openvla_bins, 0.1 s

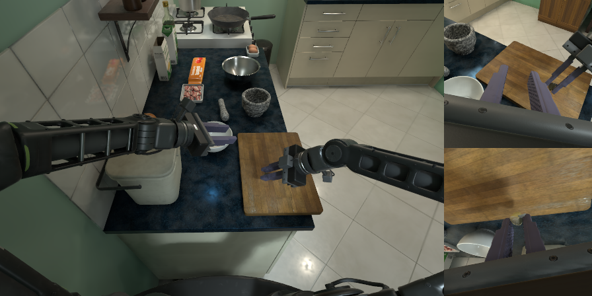R 144 85 746, -54 28 80, -17 89 -43, 18. L 17 -40 658, 73 -3 69, 46 77 -45, 33. Camera 705, 0 -66 -76

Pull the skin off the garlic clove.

132 127 126 139 124 121 24 135 131 130 129 137 136 78
